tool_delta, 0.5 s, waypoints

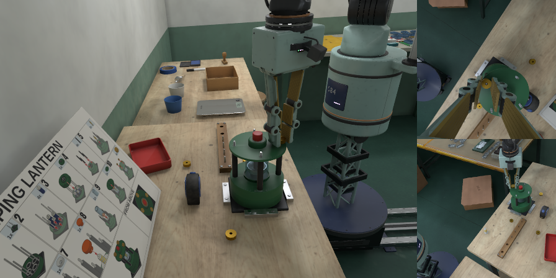R 150 346 617, 0 100 0, -89 0 -45, 23. Base. Camera 525, -3 49 87, 100 6 0

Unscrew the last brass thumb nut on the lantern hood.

R500500500500500404477
